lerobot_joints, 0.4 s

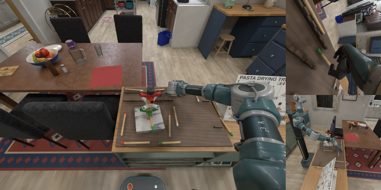R joints 79 35 -114 76 31 -60 59, 667 -268 43, 3 -55 -83, 100 5 0, 11, tips 17 28 106, 18 66 108, 6 43 75, -10 40 66, -22 40 59. Torso joints 747. Base. Head 0 50. Camera 131 -4 664, 64 0 -77, 0 -100 0
{"j1.pos": 78.9, "j2.pos": 35.3, "j3.pos": -113.9, "j4.pos": 75.6, "j5.pos": 31.1, "j6.pos": -60.1, "j7.pos": 59.4, "grip.pos": 12, "thumb_x.pos": 17.0, "thumb_y.pos": 28.3, "thumb_z.pos": 106.5, "index_x.pos": 17.6, "index_y.pos": 65.7, "index_z.pos": 107.6, "middle_x.pos": 6.0, "middle_y.pos": 43.4, "middle_z.pos": 74.5, "ring_x.pos": -9.7, "ring_y.pos": 40.3, "ring_z.pos": 66.3, "little_x.pos": -21.6, "little_y.pos": 39.5, "little_z.pos": 59.3, "t1.pos": 746.9, "forward.pos": 0.0, "left.pos": 0.0, "turn_left.pos": 0.0, "pan.pos": 0.0, "tilt.pos": 50.0}

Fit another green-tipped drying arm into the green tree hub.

{"j1.pos": 78.2, "j2.pos": 34.1, "j3.pos": -114.1, "j4.pos": 74.2, "j5.pos": 30.5, "j6.pos": -60.9, "j7.pos": 59.7, "grip.pos": 12, "thumb_x.pos": 17.1, "thumb_y.pos": 28.8, "thumb_z.pos": 106.0, "index_x.pos": 17.5, "index_y.pos": 66.3, "index_z.pos": 107.8, "middle_x.pos": 6.0, "middle_y.pos": 43.5, "middle_z.pos": 74.9, "ring_x.pos": -9.7, "ring_y.pos": 39.7, "ring_z.pos": 66.2, "little_x.pos": -21.4, "little_y.pos": 39.5, "little_z.pos": 58.9, "t1.pos": 746.9, "forward.pos": 0.1, "left.pos": 0.0, "turn_left.pos": 0.0, "pan.pos": -0.2, "tilt.pos": 50.0}
